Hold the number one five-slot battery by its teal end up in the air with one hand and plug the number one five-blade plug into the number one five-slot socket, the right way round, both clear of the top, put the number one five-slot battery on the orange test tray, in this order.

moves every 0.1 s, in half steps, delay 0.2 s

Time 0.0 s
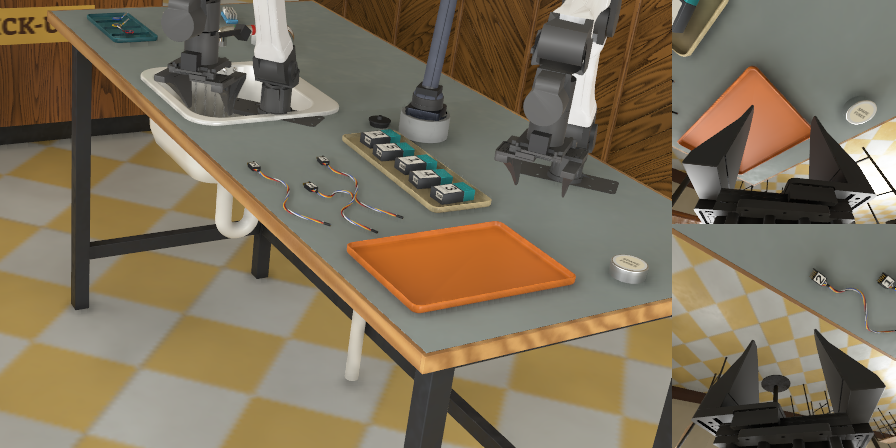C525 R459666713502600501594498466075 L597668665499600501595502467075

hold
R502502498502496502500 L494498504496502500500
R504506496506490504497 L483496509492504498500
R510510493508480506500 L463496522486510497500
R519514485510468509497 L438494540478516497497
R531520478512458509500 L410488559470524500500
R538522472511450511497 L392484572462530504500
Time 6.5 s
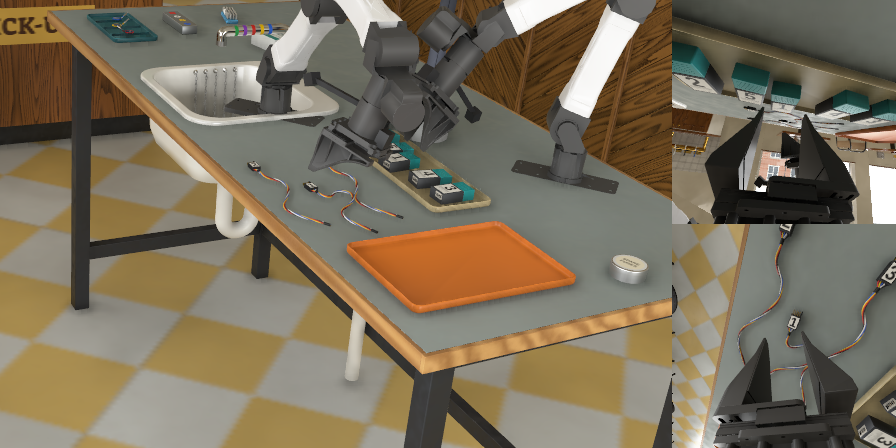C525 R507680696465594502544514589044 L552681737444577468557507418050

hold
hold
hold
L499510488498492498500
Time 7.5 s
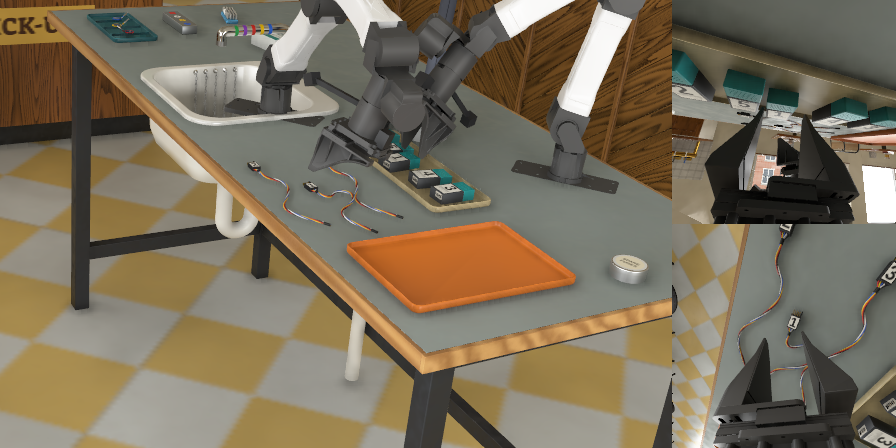C525 R507680696465594502544514589044 L552686736449579466560505420050

hold
hold
L501510490
hold
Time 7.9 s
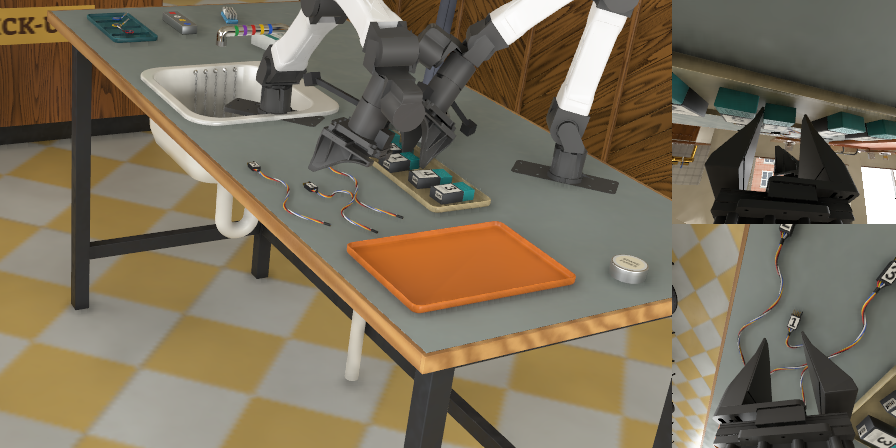C525 R507680696465594502544514589044 L553689735449579465561504421050

L503510490498494500460
L505510490498494500460
L505510490498494500460
L505512490498494500490
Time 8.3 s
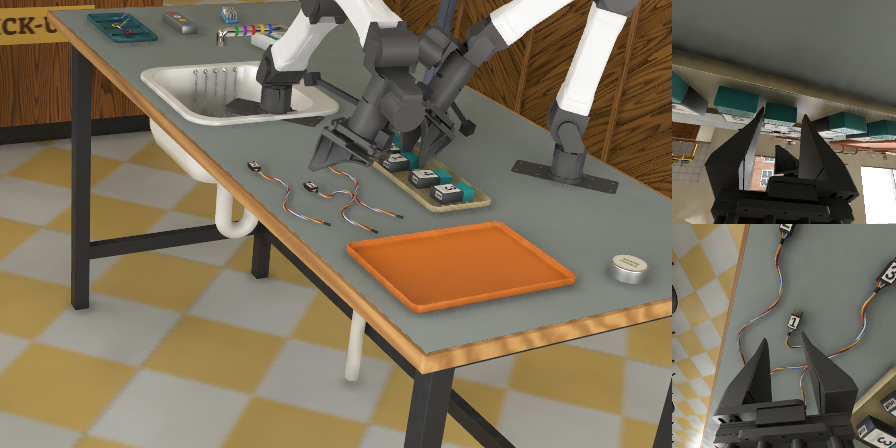C525 R507680696465594502544514589044 L552689735449579465561505421039

L505512490498494500490
L505512490498494500490
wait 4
L498488496498496502500
L494464500500496504500
L494436502
L496410502
L496392500
L500392500
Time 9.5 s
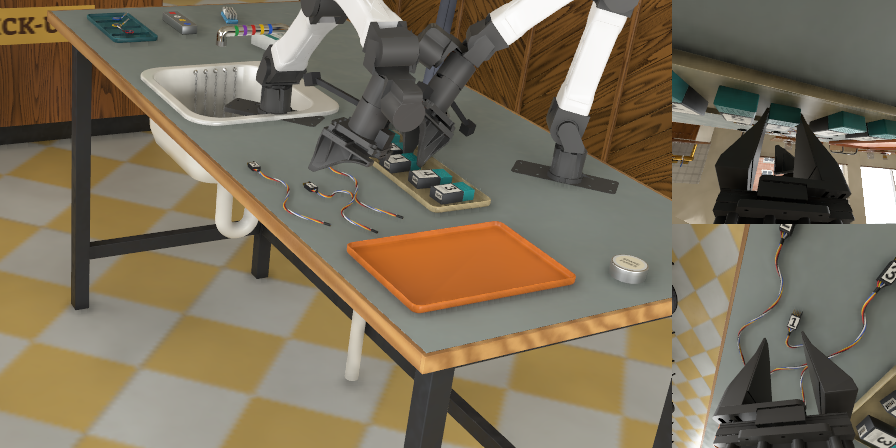C525 R507680696465594502544514589044 L553688736450579466561504421038

L508414500498498504500
L516440501498498500500
L516462501
hold
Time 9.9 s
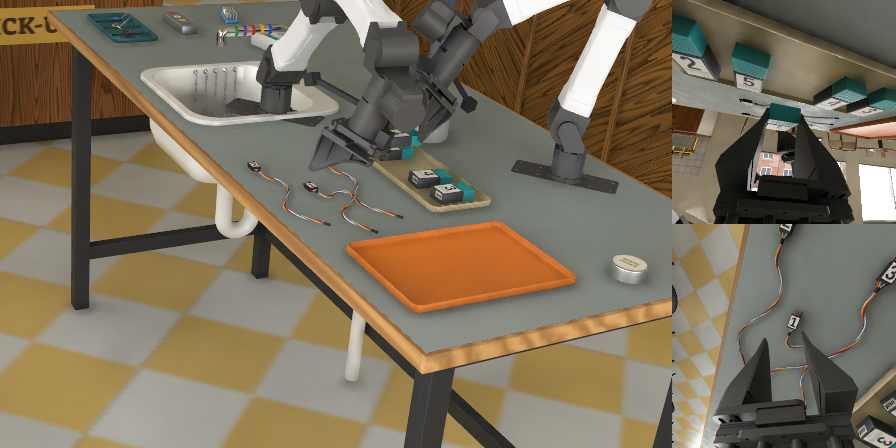C525 R507680696465594502544514589044 L551674736447577466561507421038

hold
hold
hold
hold
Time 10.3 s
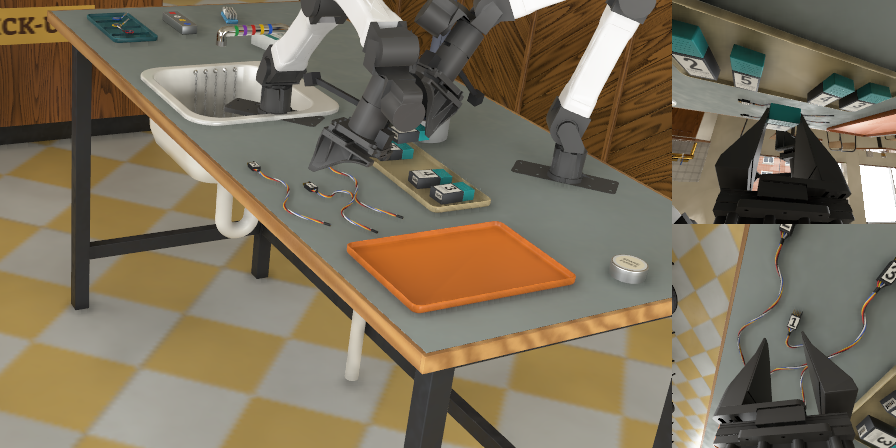C525 R507680696465594502544514589044 L555674736450580466561504421038

R494522506508498502500
R489540513512502501497
R485556521518502503500
R482570529524504505500
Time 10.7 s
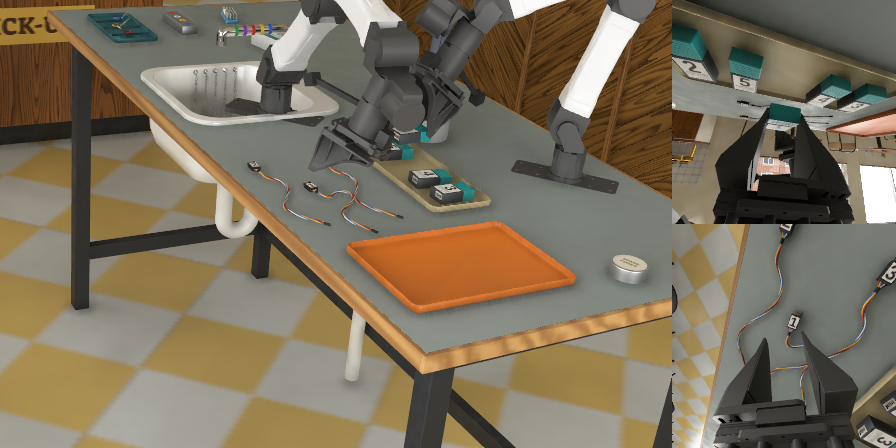C525 R507680696465594503544514589041 L555674736451580466561503421038

R487572525524506505500
R491566518520510503500
R493554512516512503500
R496542508510512501497
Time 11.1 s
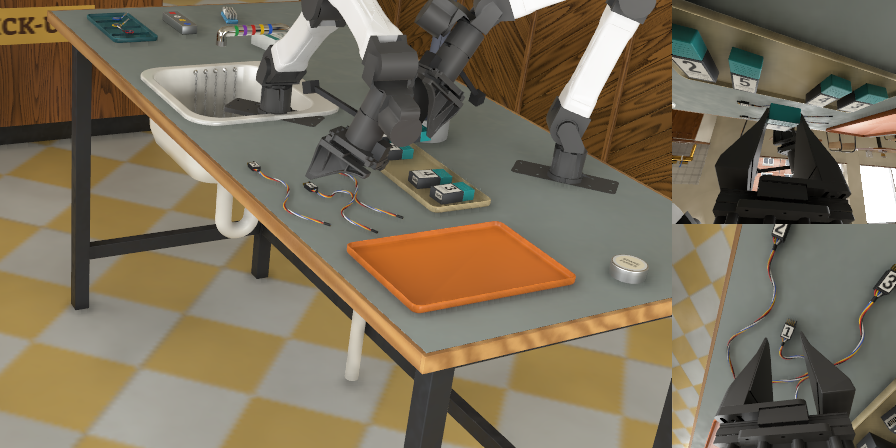C525 R505687699463592511544508589041 L555674736451580466561503421038

R498530504508510500497
hold
hold
hold
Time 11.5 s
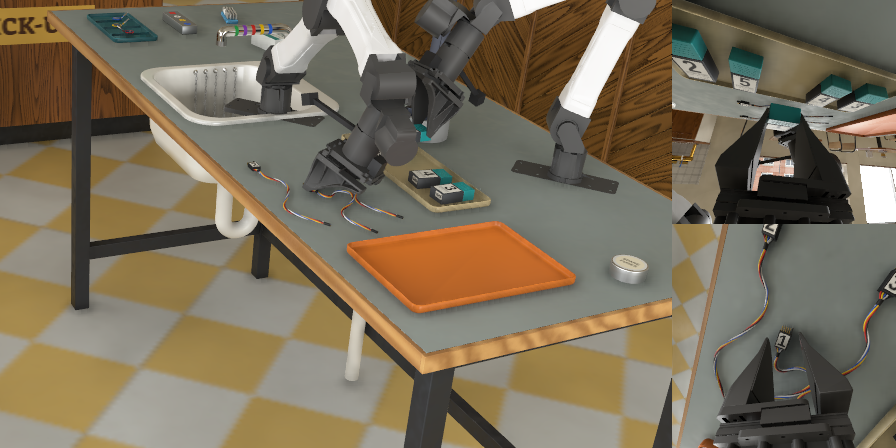C525 R505690700462591515546505588038 L555674736451580466561503421038

R498514500502506498500
hold
hold
R500514500502506498462
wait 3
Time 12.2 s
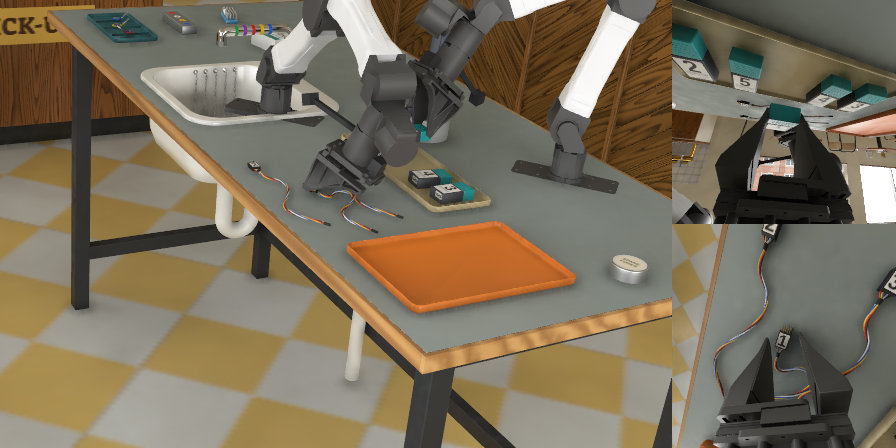C525 R505690700462591515547505588025 L555674736451580466561503421038

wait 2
R500492500496498500500
R500466500492494500500 L486472499
R498432508484492497500 L486478499500500506500
R493400520478492495500 L486484499502504502500
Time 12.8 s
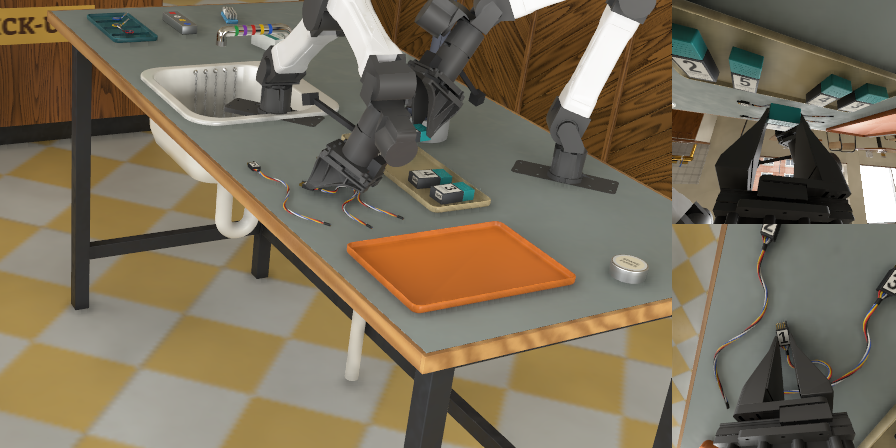C525 R505690700462591515547505588015 L555674736451580466561503421038

R486380529471506490500 L486486497
R484382533467520488500 L486486497502506502500
R486414535469536488500 L486486499502508500500
R486454537479548489500 L484484497502508500500
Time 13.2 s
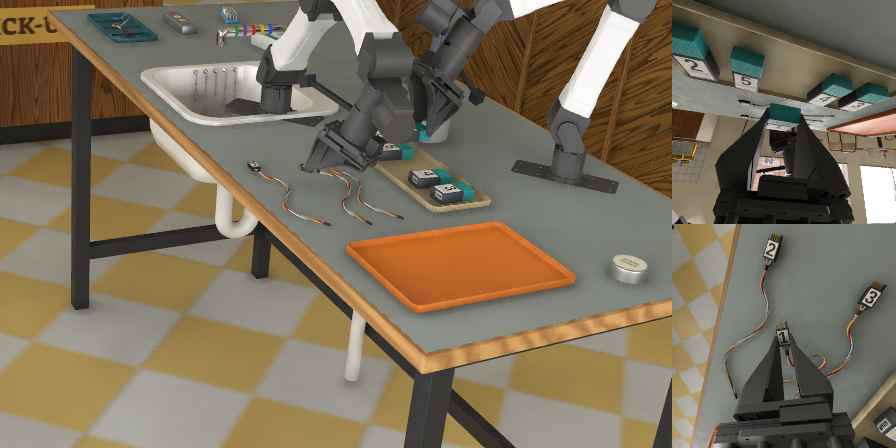C525 R503678705465593508547510587015 L555674736451580466560504420038

R492486538487558487500 L482482495502510502500
R494500536489564485500 L480482495502510502500
R498498536489566485500 L480482493502512502500
R504492534487568485500 L478480493502514502500
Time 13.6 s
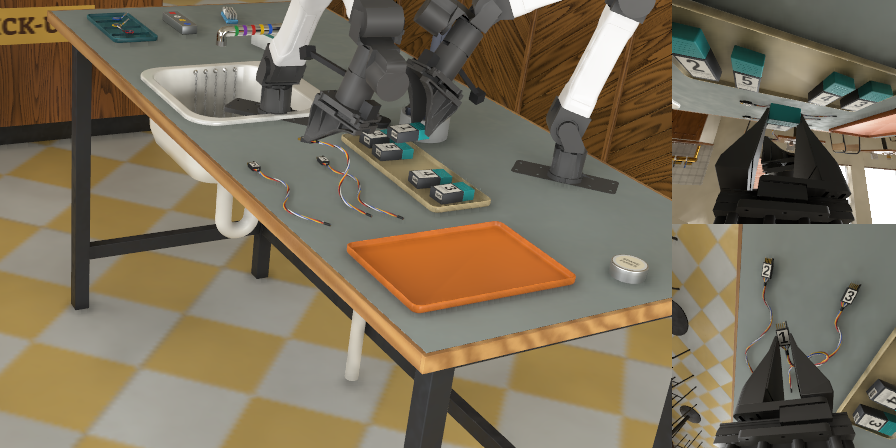C525 R501673709470595507564515575015 L554673735451581468558504419038

R508486533485568483500 L476476493502516502500
R510484531485568483500 L475474490500518504500
R510486531487568485500 L473474490500520504500
R512486529489570485500 L473474488500522504500
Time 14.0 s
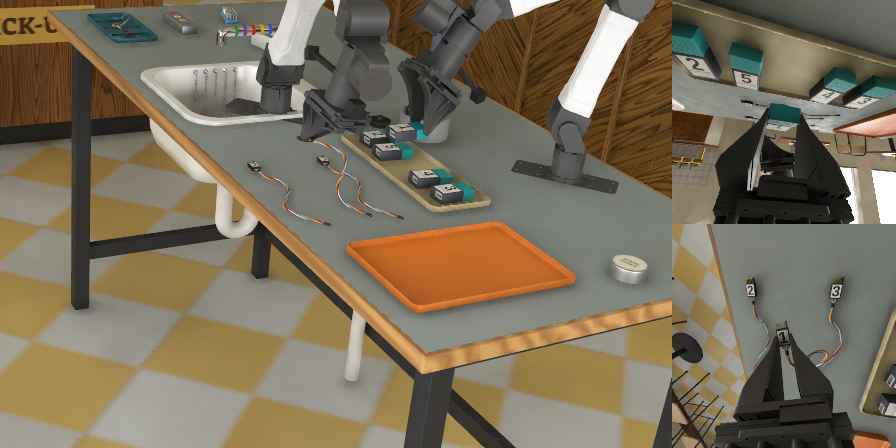C525 R501673713476597511583514554015 L553672734450581471555504416038

R514486527489570485500 L471472486500522504500
R515486525491570485500 L469470486500522506500
R515484523491570485500 L469470486500522506500
R517484521491570485500 L471470488500524506500
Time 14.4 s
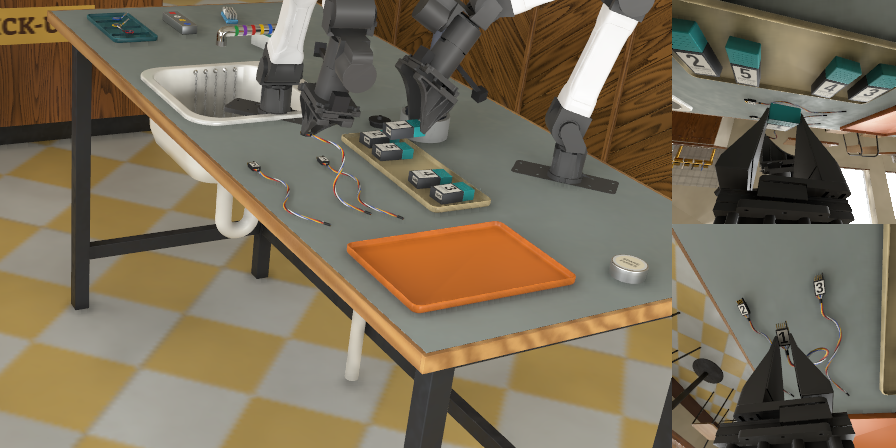C525 R501672717484598514595512528015 L552671733448582475549504413038

R517484519493570488500 L471470488500524506500
R519482517493570488500 L471470488500524506500
R521482515495570488500 L471470486500524508500
R521482513495570488500 L471470484500524508500
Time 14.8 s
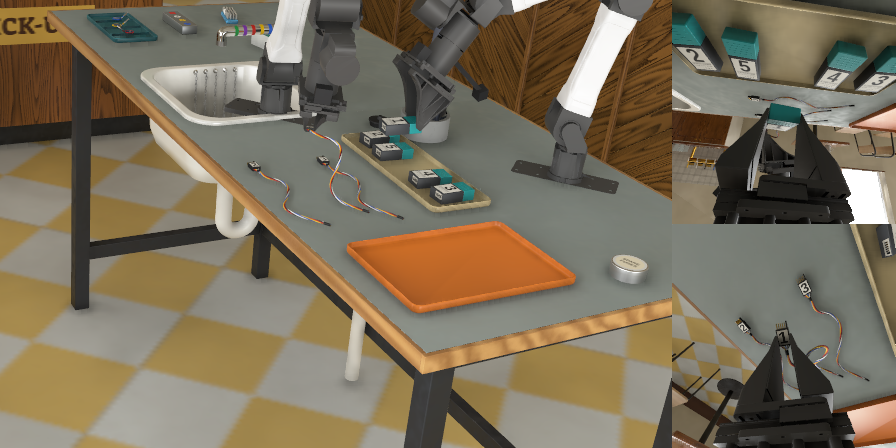C525 R502671720492598515600508500015 L550669731446581479541504409038

R521480511497570488500 L473470484498522508500
R519480509497570488500 L471470484498522508500
R520480507497570486500 L471470484498522508500
R518478505499570486500 L471470484498522508500
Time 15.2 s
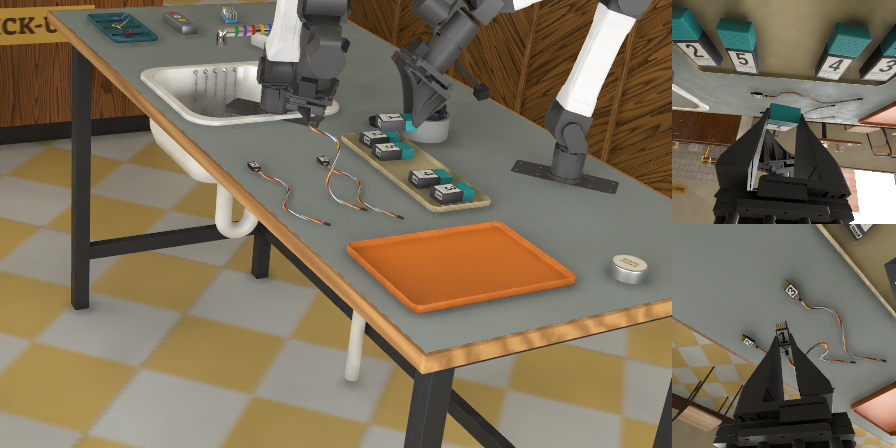C525 R504670722499599516596505472015 L548667729444581484534505406038

R518478503499570486500 L473472482498520508500
R518476499501568488500 L477474485498520508500
R518476499501568488500 L477474487498518508500
R518476499503568488500 L477474489497518510500
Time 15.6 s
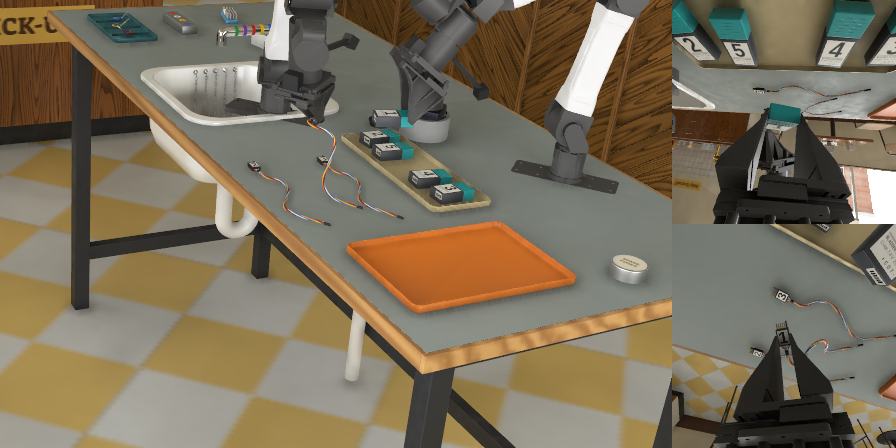C525 R505668723508598516584502446015 L546665727441580487527504404038

R516474499505570486500 L477474489497516510500
R516474497505570486500 L479474489497516510500
R514472495505570486500 L479474489
R512472495507568486500 L477474489495512510500
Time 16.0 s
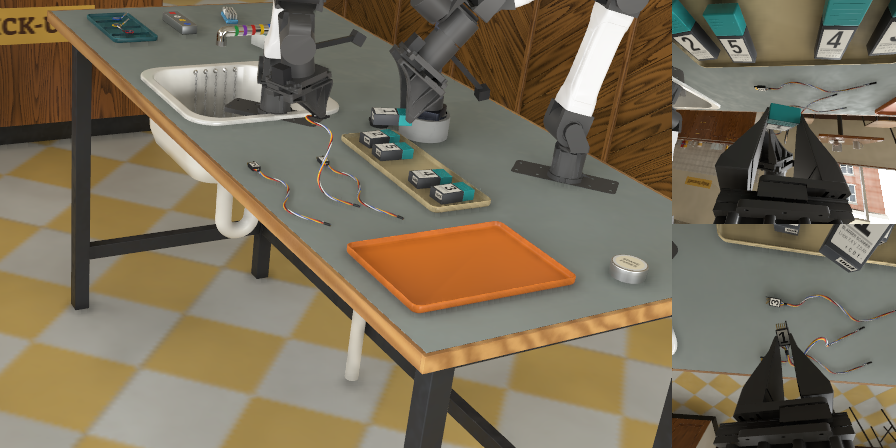C525 R506666723516598515566501425015 L546664726440579490522504403038

R512472493507568486500 L477474491495512510500
R510474493509568484500 L477476491
R515476491509568484500
R523478491509566484500 L479478491498508508500
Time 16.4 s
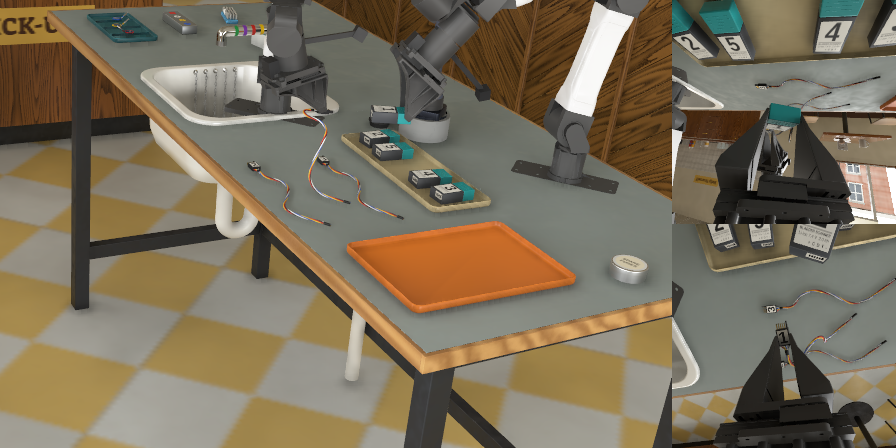C525 R507663723523596513542502409015 L545663725439579492518504402038

R549486493507556486500 L479478491
R572492496505544486500
R580496499503530488500
R576496498501520488500 L482480493
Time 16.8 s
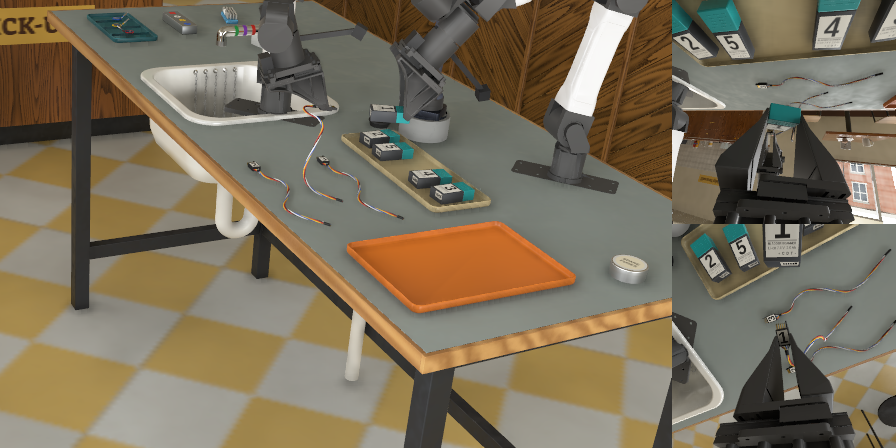C525 R510662723530595511518506402015 L544662725438578492516503401038

R556494495
L484482493
R512494493498508496500 L490486495
R502496494 L496490498500500504500
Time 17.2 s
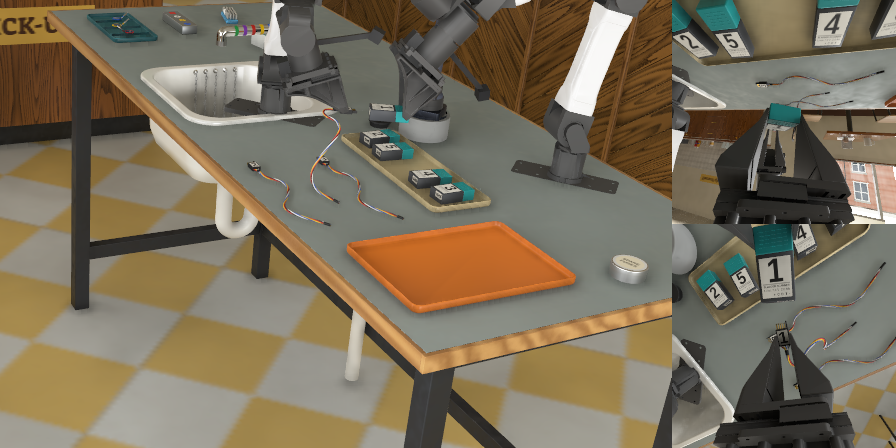C525 R518663723534593511512507401015 L544662724438578492516503401038

hold
R500496498498502498500
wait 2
R516492499502506494500 L496490506504498504500
R528488502505510490500 L493490510510496505500
R534486500507514488500 L493490512512496505500
R536484502507514488500 L493490514514494505500
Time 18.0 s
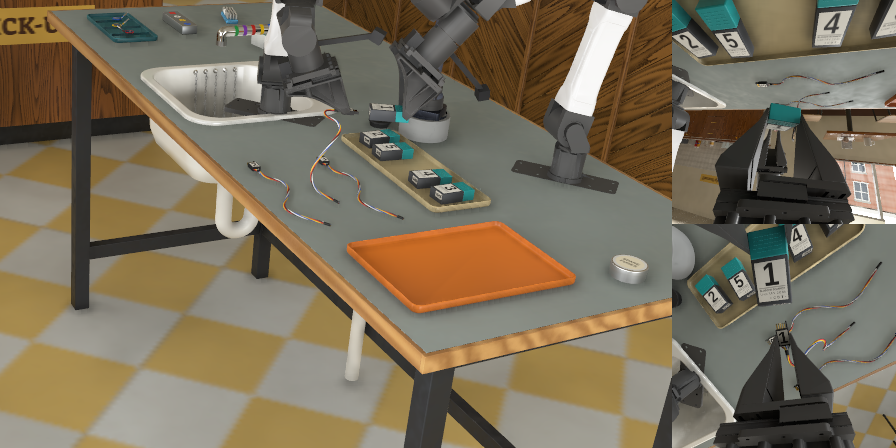C525 R519663722534593511510508401015 L544662725438578492516503401038

R534486502507512488500
R528488502505510490500 L493492510510494505500
R522490501 L496492508508496504500
L496492506
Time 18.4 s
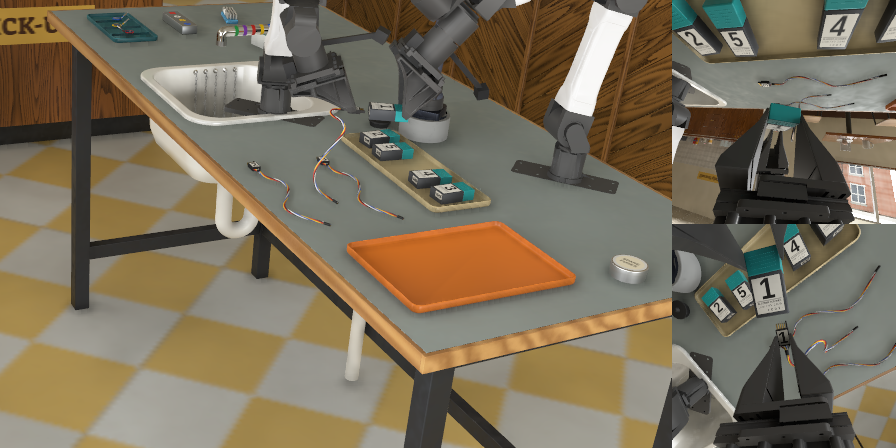C525 R522662722538592512505511401015 L544662726438578494518507402038

R510494501500502496500 L496492500504498504500
R504498500 L496492496500498502500
R502500502498500498500
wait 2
R516496505502502496500
R526494508504504494500
R528494508
hold
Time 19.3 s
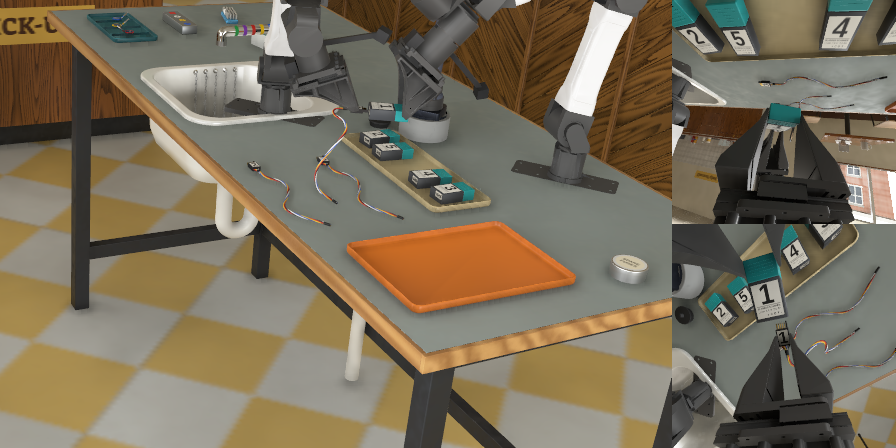C525 R522662722538592512504512401015 L544662726438578494519507402038

hold
hold
R512496503500500496500 L494490498500500504500
R506498500
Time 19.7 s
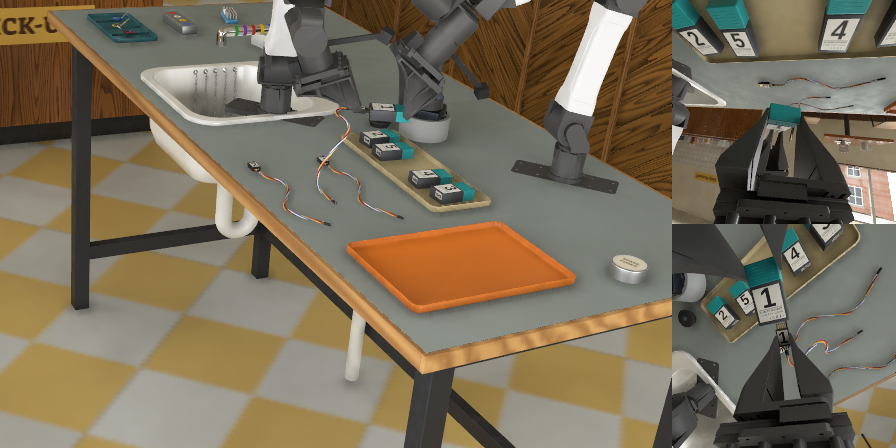C525 R524662722538592513502513401015 L544662726438578494519507402038

R506498500498500498500
hold
hold
R506502504498498502500 L492490504504500506500
R508504506498496504500 L492490508508500506500
R508506506498494504500 L491490510
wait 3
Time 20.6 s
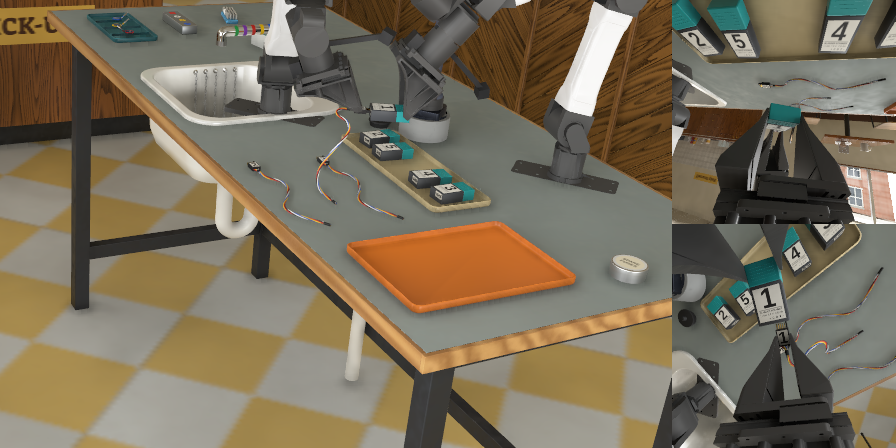C525 R524662723537592513503513401015 L545662726438579495519508402038

R506500502498498500500 L492490502502500506500
R506498500500500498500 L494492498500500504500
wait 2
R510494501500502494500 L492490496498502506500
R514490501500504492500 L486486493496502508500
R530482502501502482500 L461466488491504521500
R546472505502502472500 L433442480488504535500
R560462507502500464500 L409420473483504549500
R574450510503498456500 L388396467478506561500
R587442511503496448500 L370372462476506573500
R599432514504494440500 L352346459473506585500
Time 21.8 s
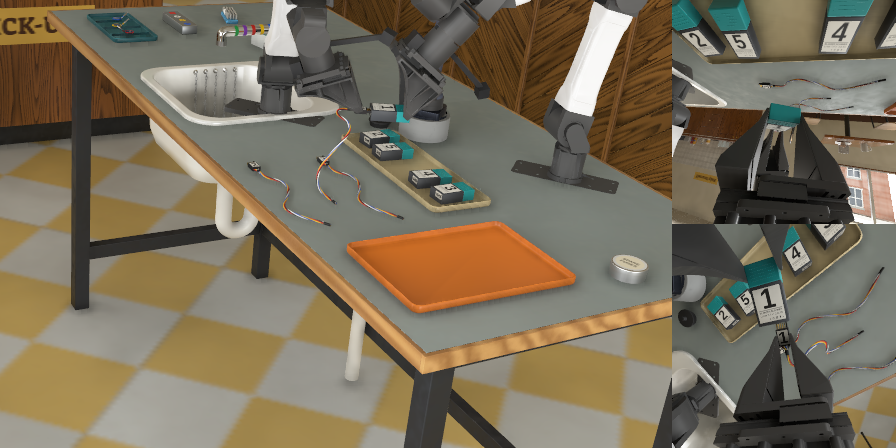C525 R525662723538592514503514401015 L544662726438578495519508402038

R611422517504492434500 L336320456470506596500
R621414521504490428500 L324298454468506606500
R623412521504490426500 L322294454466506608500
L322294454
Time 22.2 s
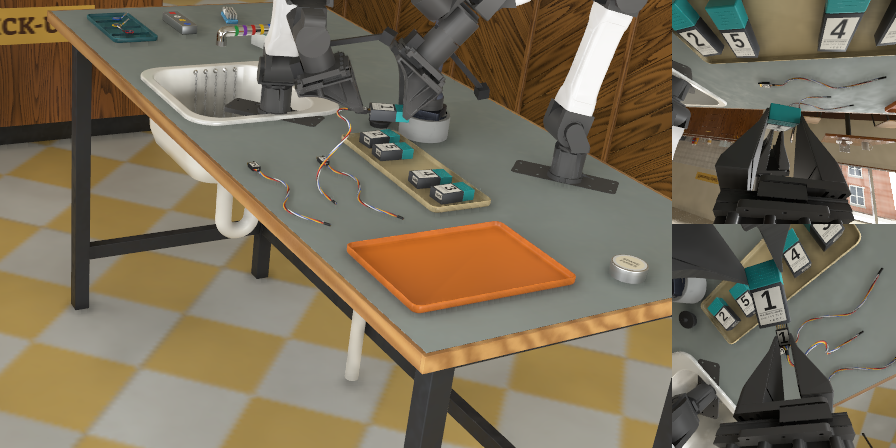C525 R525662723539591514503514401015 L544662726437577494518507402038

hold
R617416525506490430500 L328300456
R603428522504490438500 L342324463474506595500
R589440521503490448500 L360350470479504583500
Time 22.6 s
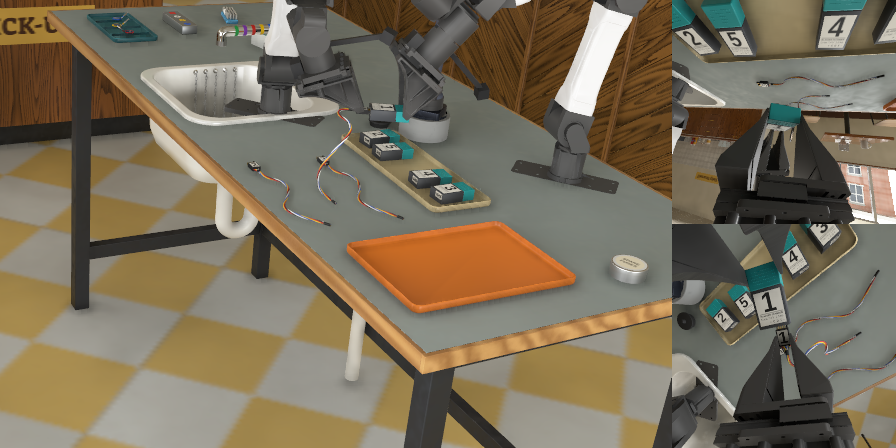C525 R526661722540591513503513401015 L543662725437577493519506402038

R575450518503492456500 L381376475484504569500
R563460516502494464500 L401402478489502557500
R549468513502494472500 L421424483491502546500
R535478512503496480500 L441446489496500532500
R521486511503498488500 L462464496499500520500
R507494510502498494500 L484482501501500510500
R494500508502500502500 L508498508506498498500
R482506507502500508500 L527512514509498486500
R480508507501502510500 L531514516
R484506507502500508500 L527512516
R495502510502498502500 L511500511506498496500
R507496510502498496500 L494488504504500504500
R512494509 L486484501502500508500
R512494509
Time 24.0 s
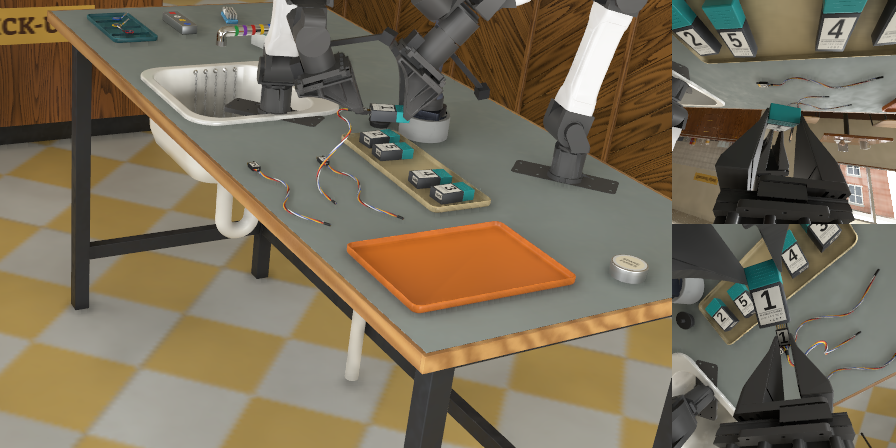C525 R524662722537592512501512401015 L545663726440579494519506402038

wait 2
R504492506500498494500 L484482501501500510500
R498492504498496492500 L484484501502500508500
R496492504
R496492504 L482484499501500510500
R496492504498496492500
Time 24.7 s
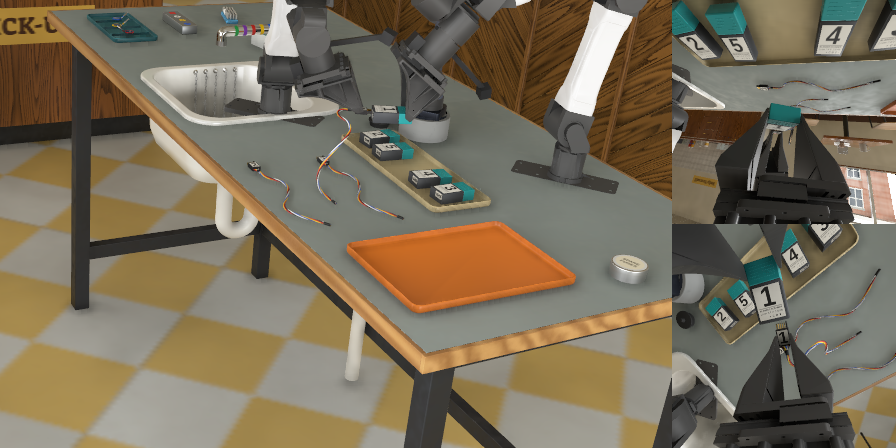C525 R524662722538592512503512401015 L546663726440580494519507402038

hold
hold
R500494504
R500498502500500498500 L482484497500500508500
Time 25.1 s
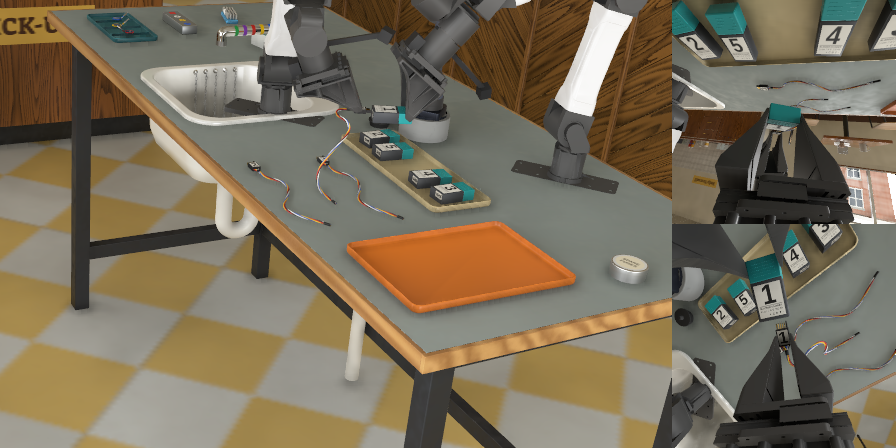C525 R524662722539591512504511401015 L546663725440580494519507402038

R498500500498502500500 L484486495498500508500
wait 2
R494504500500504504500 L482484493495502510500
R492506498500506506500 L479482491493504512500
R490506497
hold
R492506500500504506500
hold
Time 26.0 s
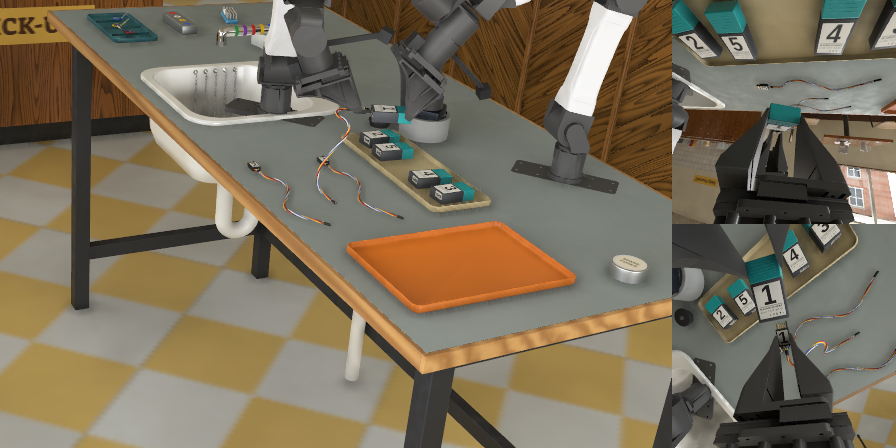C525 R523662722538592511503511401015 L545663725439579493519506402038

R496502500500502502500 L486486495498500508500
R500500500498500500500 L488488495
L490488497500498506500
hold
hold
R504496500500502496500 L484484495497498510500
R508492498500504492500 L478482493497498512500
R510490499
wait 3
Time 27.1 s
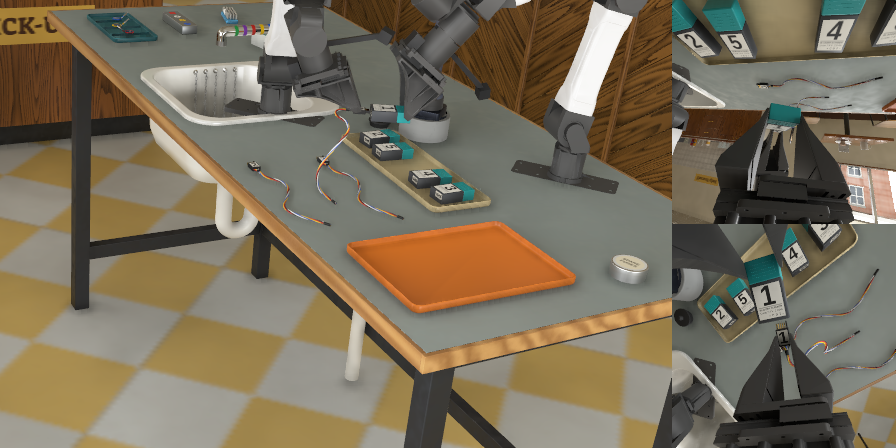C525 R523662722539592511503511401015 L545662725438579493519506402038

R506496498500502496500 L484484495497500510500
R504498500500502498500 L486486495498500508500
R502498500
hold
hold
R504502502498498502500 L486486501504498508500
R506504506498496504500 L486486507507498510500
R506506506498494506500
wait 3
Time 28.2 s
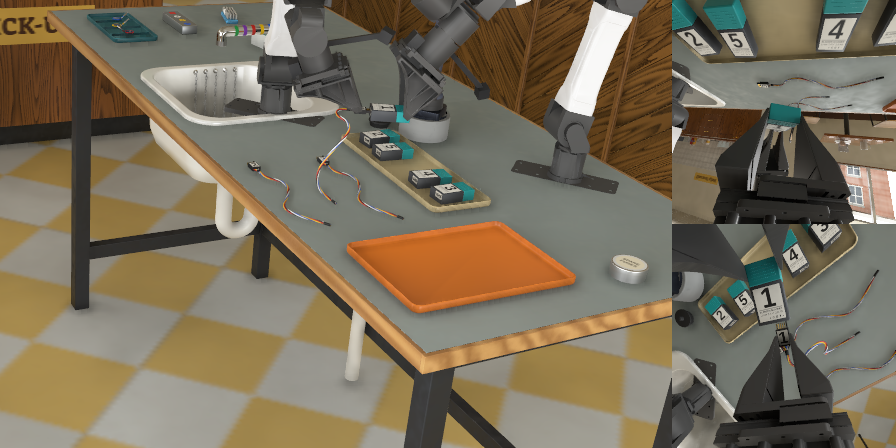C525 R524662722538592512504511401015 L544662725438578494519507402038

R504500502498498500500 L488488501502500508500
R504500500500500498500 L492490500500500506500
R504498500 L492490498
hold
hold
R508496500500502496500 L488488495498502508500
R512494501500504492500 L486486495495504510500
L484486493
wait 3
R508496500500502494500 L486488495498502508500
R504496500500500496500 L488490495498500506500
L490490495
hold
hold
R510496503 L492490500502502506500
R514494505500498496500 L494492504504502504500
L494492506504504504500
R514494505
R516496505
R516496505500496496500 L494492506
R516496505 L494492508
R516496505
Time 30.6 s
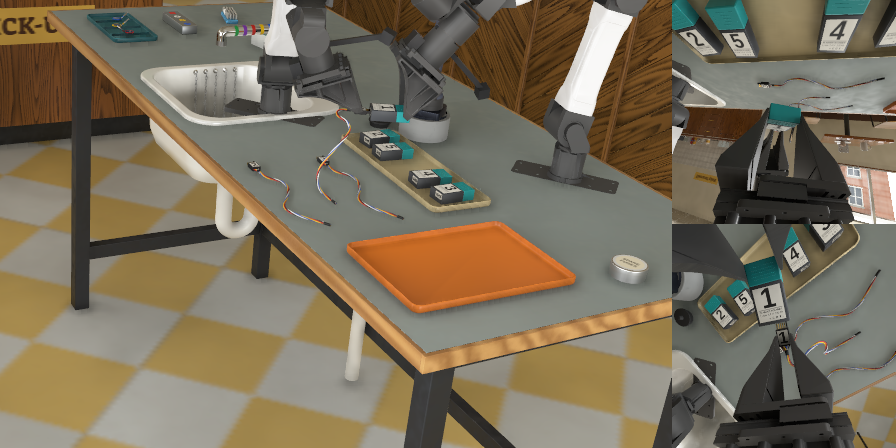C525 R524662722537592512504511401015 L545662726438579494519507402038

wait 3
R518492503500500492500 L478480497499502512500
R522488501501502488500 L465470490495500520500
R530482502501502484500 L451458485492500528500
R538478504501500478500 L435446482490500533500
R550470505502500472500 L417430477487502543500
R562462508502498464500 L399410474485502555500
R576450510503496456500 L378384467480502567500
R589440513503494448500 L360358462477504581500
R599432514503494442500 L346340459475504589500
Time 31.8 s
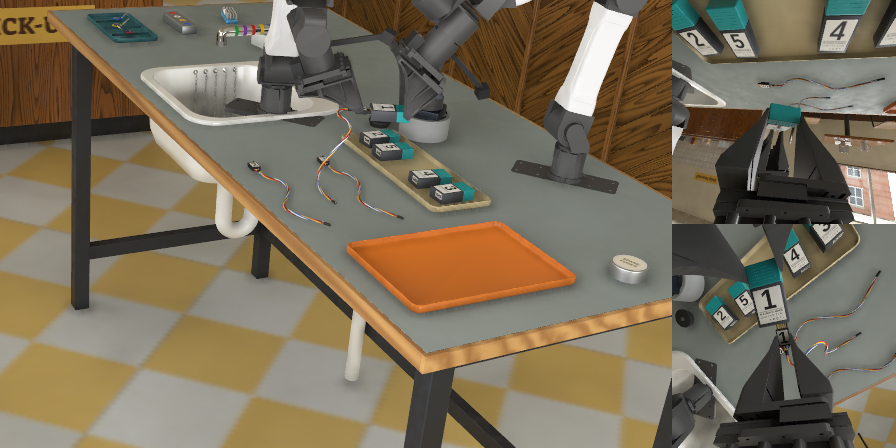C525 R525662722539591513504512401015 L544662726438578494519508402038

R605426514504492438500 L336322456472504597500
R613420517504490432500 L326304456468506604500
R619414519504490428500 L318290455467506612500
R619414521 L316288455
L318288455
R617414521
R611418521504488434500 L326296458
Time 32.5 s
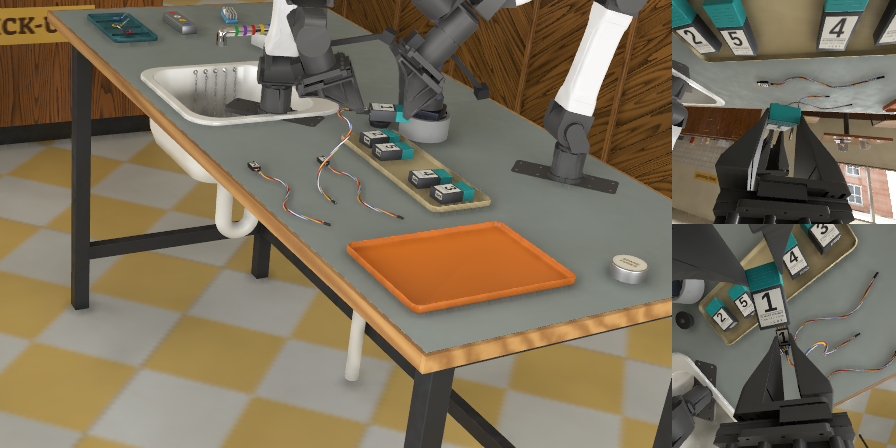C525 R526661722541591512504512401015 L543661725436577493519507402038

R599430518503490442500 L344322461472506595500
R583444515501490452500 L364354464477506581500
R567456512500492462500 L386382469482504567500
R554466509500494470500 L407408477485504553500
R538476508501496478500 L431432484490504539500
R524486507501496486500 L453454489494502528500
R514492505500498492500 L468468494497502518500
R506496504500498496500 L480478497499502512500
R506496504 L482480497499502510500
R506496504500498496500
L480480497
hold
R504496504500498498500 L484482497499502510500
R492502500500500504500 L504496500502500498500
R480510497499502510500 L526510506505498488500
R478510497 L530512506505498486500
R482510497499502510500 L528512506505498488500
R492504500500500506500 L510500503502498496500
R502500500500500500500 L494490498500500504500
R504498500 L490488497500500506500
hold
R502498500498500500500
hold
hold
R500498500500500500530
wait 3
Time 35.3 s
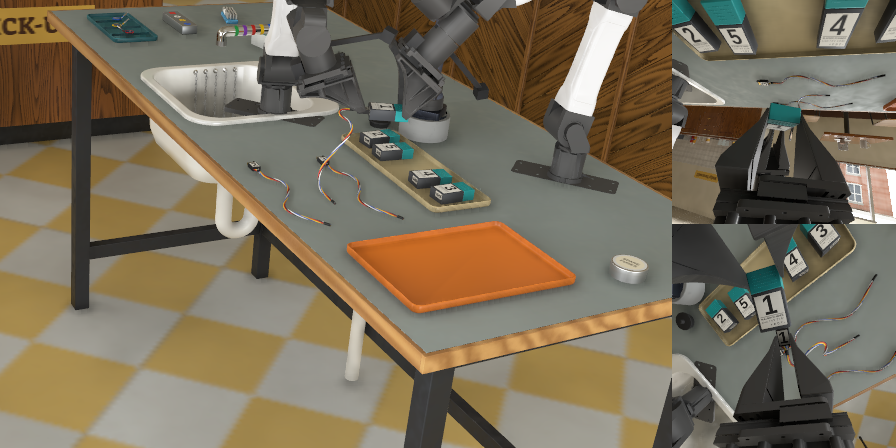C525 R525662721539591511503511401026 L544662725437578493519507402038

R500496500498500500500
R490482495494500498500
R478466493490502495500
R457444487486504493500
R433424482482506493500 L490488495
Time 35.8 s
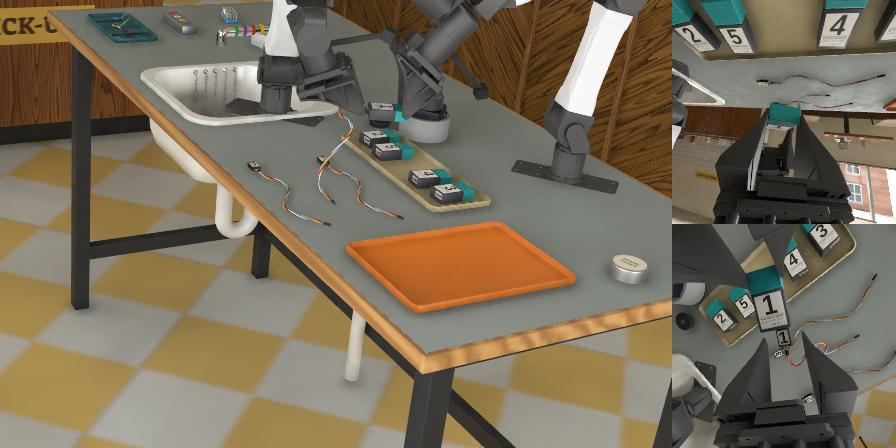C525 R525662721539591511503511401045 L544662725437578493519507402038

R423408483478504493500 L483486481498500508500
R424408492480502493500 L478482463
R442422505484498493500 L476486430496496508500
R459440512490496493500 L478488397496492508500
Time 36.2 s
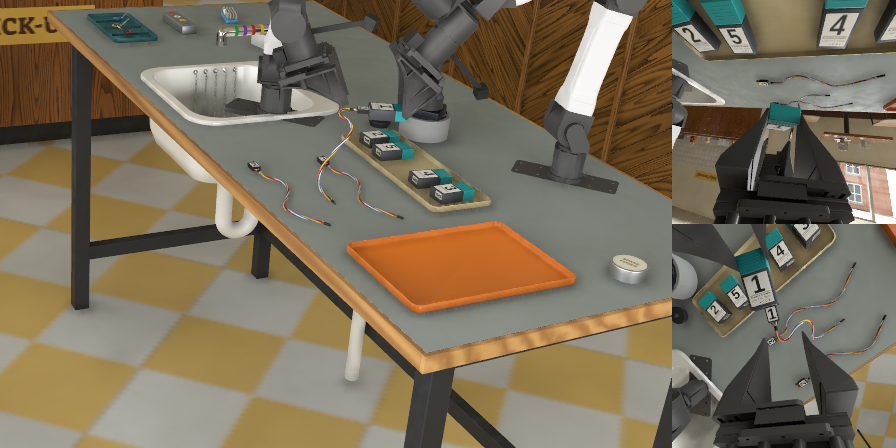C525 R514654717540591502497504400045 L544662724437578493520507402038

R477458515 L484490367494490508500
L493492347492488508500
R499472510 L499492338492488508500
L508494334490490507500
